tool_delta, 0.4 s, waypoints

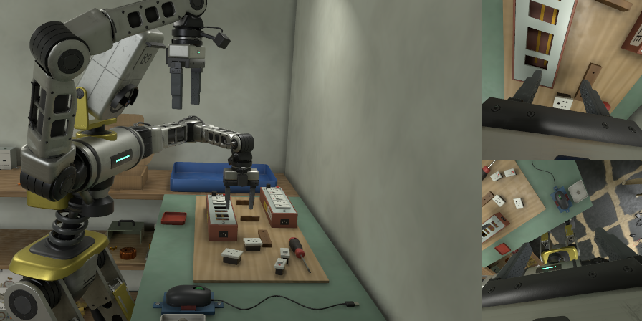R -115 98 1027, 0 100 0, -22 0 -98, 110. L 17 474 1459, 0 100 0, 99 0 14, 67. Base. Camera 1390, 1 22 98, 100 -5 0

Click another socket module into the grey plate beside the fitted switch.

R500500500500500500500 L401527512500499498500
